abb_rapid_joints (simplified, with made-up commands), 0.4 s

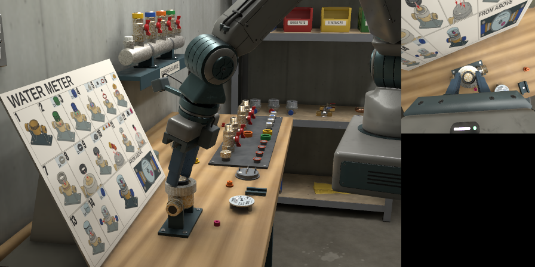R joints -76 42 -26 96 3 37 61, 413 451 91, 29 -3 -95, -9 -100 1, 35. Torso joints 509. Camera 54 1193 401, 38 -89 -27, -92 -39 -1
MoveAbsJ [-76.5,41.6,-26.1,96.4,2.5,37.3,60.6], v10, fine, tool0;
g_MoveTo 34.6;
Set_torso [509.0];

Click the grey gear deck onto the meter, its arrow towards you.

MoveAbsJ [-76.9,40.6,-26.6,97.1,2.3,37.8,61.0], v20, fine, tool0;
